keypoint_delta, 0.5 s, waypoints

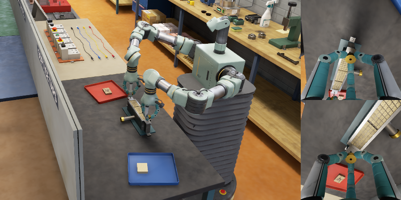R -43 1001 1751, 0 100 0, -87 0 -50, 21, tips 0 -18 145, 16 9 145, -16 10 145. L 63 1000 1509, 0 100 0, -29 0 -96, 20, tips 0 17 145, 16 -9 145, -16 -10 146. Base. Camera 1109, 4 51 86, 100 -7 0

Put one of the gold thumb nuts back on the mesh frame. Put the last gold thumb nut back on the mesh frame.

R500508500487499493513499507t500523487i471483479m529482478 L500508500505500515496500486t500477487i470516479m530518478 B500500500
